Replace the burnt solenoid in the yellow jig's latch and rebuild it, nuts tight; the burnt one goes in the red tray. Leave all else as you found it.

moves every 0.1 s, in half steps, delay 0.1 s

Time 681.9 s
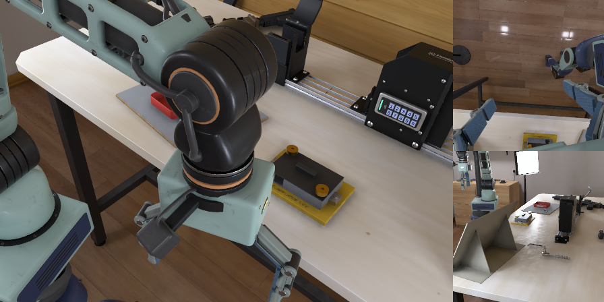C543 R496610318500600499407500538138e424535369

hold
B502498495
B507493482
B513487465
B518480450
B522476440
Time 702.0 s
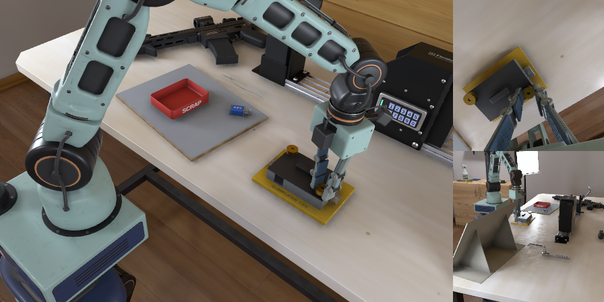C543 R553653395500600500547500412024e476543387

R499500498500452500500
R499500498500410500500
R499500498502392499500
R499500498502390499500e500502474
R501500497502388499500
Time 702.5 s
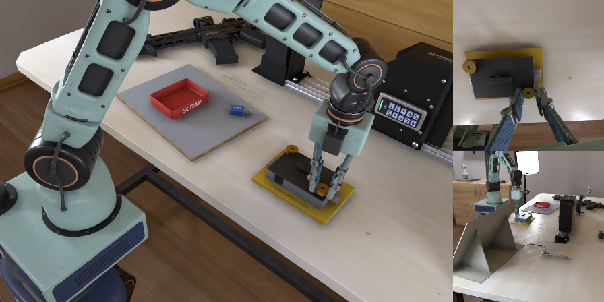C543 R553653395500600500595500470023e476543383

R501500497502388499500
R501500497502388499500
R501500497501390497500e502502475
R501498497501390497500
R501498497502388499500
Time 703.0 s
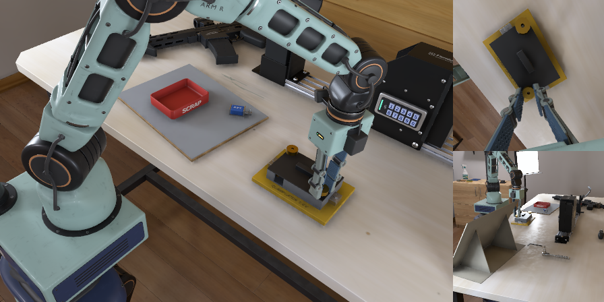C543 R552653395500600500580500560023e477544378

R501498497502388499500
R501498497501390497500e503506472
R501498497501390497500
R502498499502388499500
R502498499502390499500
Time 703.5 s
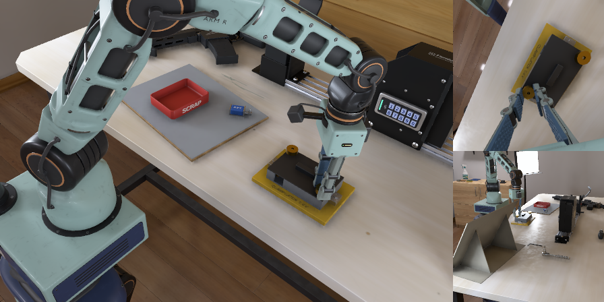C543 R552653395500600499476501597023e478545371

R502498499502390499500e505510465
R502498499502388499500
R502498499502388499500
R502498499502390499500
R502498499502390499500e507518460
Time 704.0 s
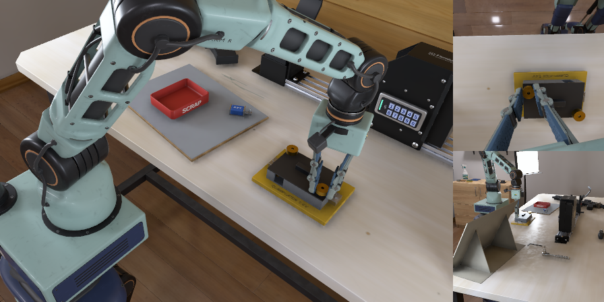C543 R552653395500600499404500527023e479548362

R502498499502388499500
R500498500502390499500
R500496500502390499500
R500496500503390501500e512528456
R500496500502390499500
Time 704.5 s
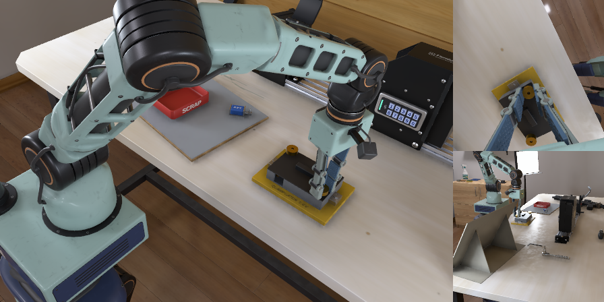C543 R553654395500600499429499430023e482554352

R499496498502396499500
R499496498502436499500
R499496498502478499500
hold
hold
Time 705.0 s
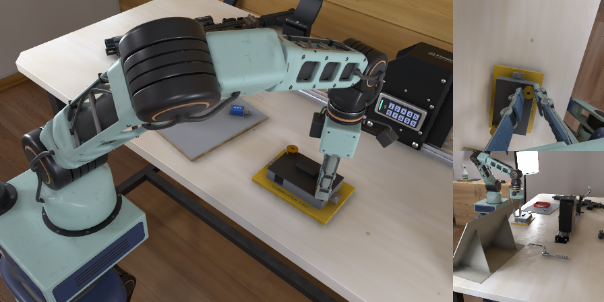C543 R553654395500600499472500404023e484558347

R499496498500500500512
hold
hold
R498502501503502501500
R498502501501526502500
R500502500500572500500e493484520
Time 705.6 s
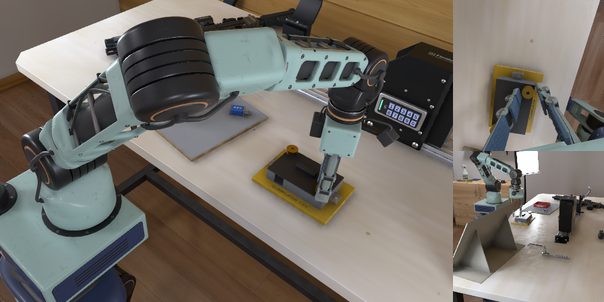C543 R553653395500600500470500405036e483558348

R501500502500602500500
R498500501500610500500
R500500500498610501500
R501500502499612503500e492478538
R501500502501610502500
